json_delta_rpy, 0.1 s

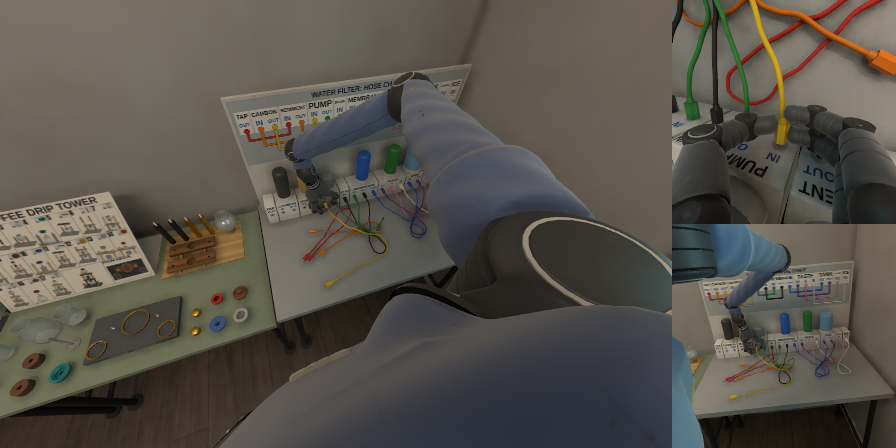R 775 -445 55, -7 -30 -95, 22 92 -31, 7, tips 0 -18 159, 15 9 161, -15 14 161. Base. Head -34 52. Camera 120 -50 905, 51 -35 -79, -57 -82 0

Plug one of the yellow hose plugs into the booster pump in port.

{"arm": {"position": {"x": 2.2, "y": -0.3, "z": 0.0}, "rotation": {"roll": -0.1, "pitch": -0.1, "yaw": -0.2}, "grip": 0.00, "middle": {"middle_x": 0.0, "middle_y": -1.0, "middle_z": 0.0}}}
